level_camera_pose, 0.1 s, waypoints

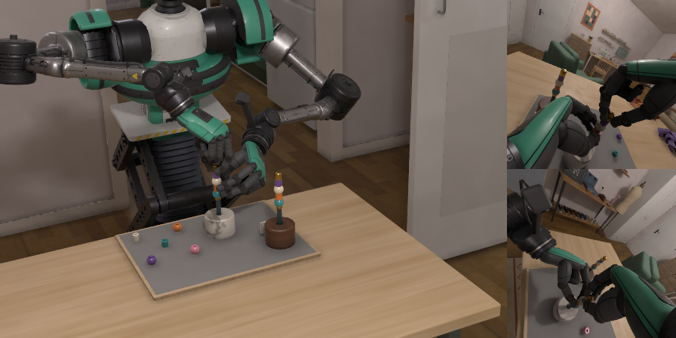R -113 719 1613, 0 100 0, 95 0 -33, 4, tips 15 37 124, 23 56 125, 6 57 126, -10 40 62, -21 40 56. L -103 770 1615, -76 42 -50, -55 -1 83, 8, tips 15 -34 124, 24 -57 125, 6 -57 124, -10 -43 56, -22 -42 51. Base. Camera 884, -2 41 91, 100 4 0
R472680653500600500595500467004t500500500i500500500m500500500r500500500l500500500 L474692654424542450445499583008t500500500i500500500m500500500r500500500l500500500 B500500500

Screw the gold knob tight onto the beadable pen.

R472680653501600500583500444000t501513496i499495498m500493497r500500499l501500500 L474693654425543450445499583000t500490497i499506498m499508496r499500500l501501500
